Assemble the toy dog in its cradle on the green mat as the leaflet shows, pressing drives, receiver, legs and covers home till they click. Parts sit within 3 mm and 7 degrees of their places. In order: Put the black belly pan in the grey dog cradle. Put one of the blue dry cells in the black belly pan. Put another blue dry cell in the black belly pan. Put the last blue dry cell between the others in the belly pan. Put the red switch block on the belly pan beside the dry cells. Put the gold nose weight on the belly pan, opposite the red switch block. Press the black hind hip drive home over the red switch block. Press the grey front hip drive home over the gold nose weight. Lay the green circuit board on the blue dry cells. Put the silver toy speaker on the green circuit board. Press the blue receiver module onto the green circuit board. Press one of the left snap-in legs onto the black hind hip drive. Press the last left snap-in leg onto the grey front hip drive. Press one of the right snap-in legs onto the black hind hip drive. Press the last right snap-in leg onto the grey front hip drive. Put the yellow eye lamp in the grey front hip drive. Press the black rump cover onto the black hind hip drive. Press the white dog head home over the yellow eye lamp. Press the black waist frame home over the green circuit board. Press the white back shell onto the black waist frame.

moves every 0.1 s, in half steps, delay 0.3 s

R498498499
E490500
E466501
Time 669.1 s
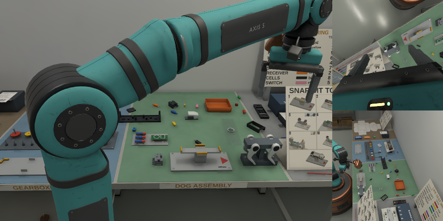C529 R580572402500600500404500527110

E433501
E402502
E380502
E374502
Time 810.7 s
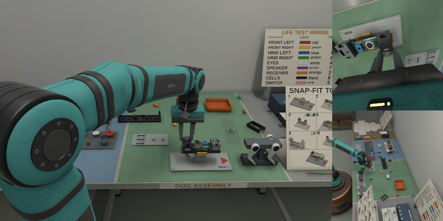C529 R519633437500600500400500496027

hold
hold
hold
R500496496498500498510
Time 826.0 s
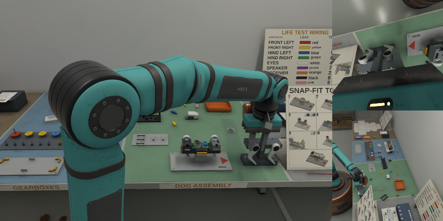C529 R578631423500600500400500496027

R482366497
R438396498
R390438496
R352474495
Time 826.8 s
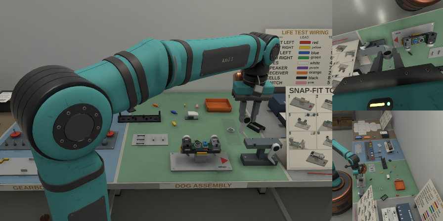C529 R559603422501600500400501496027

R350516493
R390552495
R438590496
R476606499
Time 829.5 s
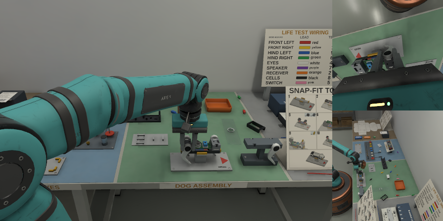C529 R519632421500600502400500498027

hold
R500506500
R500498500
R500496500
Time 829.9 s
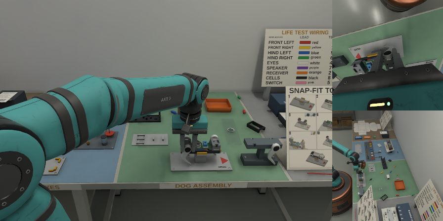C529 R519633421500600502400500498027

hold
hold
R498496498500500500510
R498498498500500500509
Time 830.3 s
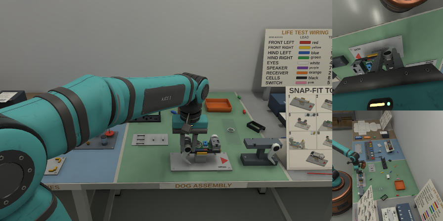C529 R519632421499600501400499498027

hold
hold
hold
hold
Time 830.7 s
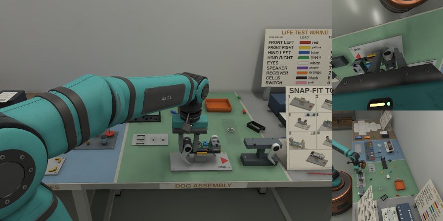C529 R519632421499600501400499498036

R500484500500500500505
R502468500
R514446498
R532434499500500498500
R574446501500500496500
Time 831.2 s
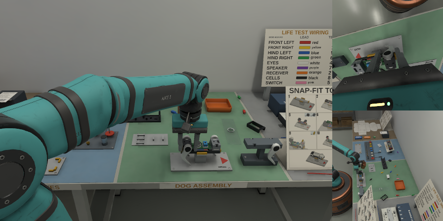C529 R519630421499600501400499498041

R612470502500500496500
R640490503500500494500
R648498503500500492500
R650498503498500490500
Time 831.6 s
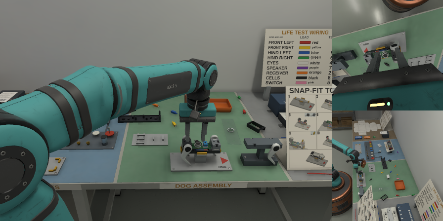C529 R531621421501600501400501498041

R650500503498498490500
R652500503498498490500
R650500501500498490500
R642500502500500490500
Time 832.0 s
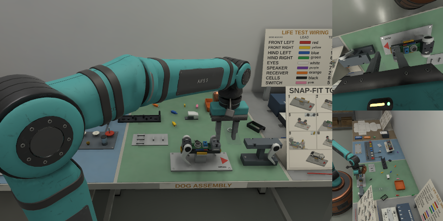C529 R558621422505600501400505498041

R632498502498500490500
R612498501
R588500500
R556506500500500496500
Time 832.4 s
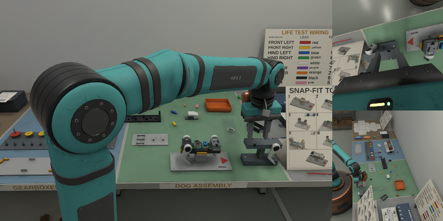C529 R584621423510600501401510497041

R528512501
R508510500
hold
hold
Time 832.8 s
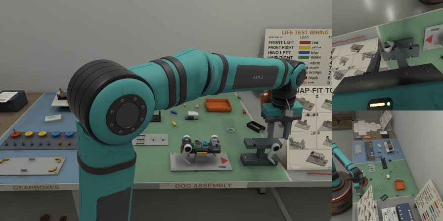C529 R596622423512599500401512497041

hold
R498498498
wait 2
R496506498
R496518498
R496532500500498500500
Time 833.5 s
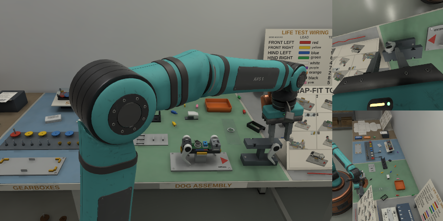C529 R597623423512599500401512497041

R498538500
R498534500
R498526498
R498514498
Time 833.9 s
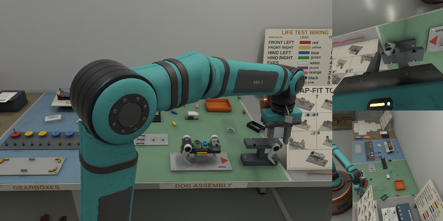C529 R596628423512599500401512497041

hold
hold
hold
hold
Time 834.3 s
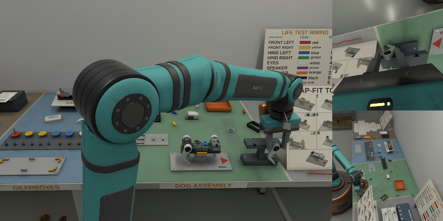C529 R596632423512599500401512496041

hold
hold
R498496498500500500483
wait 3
R498498500500500500494
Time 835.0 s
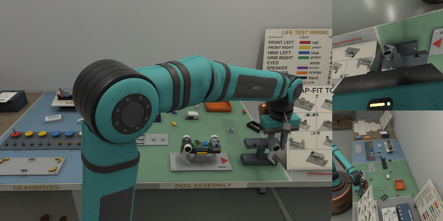C529 R596632423512599500401512496028

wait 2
R498484498
R498468498
R498440498
R498414500
R496386500
